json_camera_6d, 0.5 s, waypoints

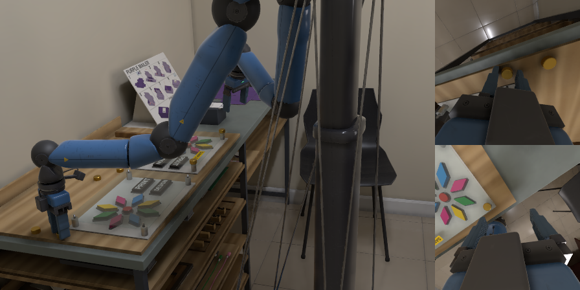R 69 -162 2027, -7 83 55, 66 -37 65, 94. L -428 233 1394, 6 94 35, -66 -23 72, 38. Base. Camera 1533, -5 -94 -35
{"right": {"position": [0.069, -0.162, 2.027], "rotation": [-0.748, -0.407, 0.524, 0.660, -0.374, 0.651], "gripper": 0.094}, "left": {"position": [-0.428, 0.233, 1.394], "rotation": [-0.748, 0.270, -0.606, -0.661, -0.227, 0.715], "gripper": 0.038}, "base": [0.000, 0.000, 0.000]}

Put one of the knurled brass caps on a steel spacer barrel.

{"right": {"position": [0.069, -0.162, 2.027], "rotation": [-0.748, -0.407, 0.524, 0.660, -0.374, 0.651], "gripper": 0.094}, "left": {"position": [-0.427, 0.238, 1.396], "rotation": [-0.748, 0.269, -0.607, -0.661, -0.228, 0.715], "gripper": 0.018}, "base": [0.000, 0.000, 0.000]}
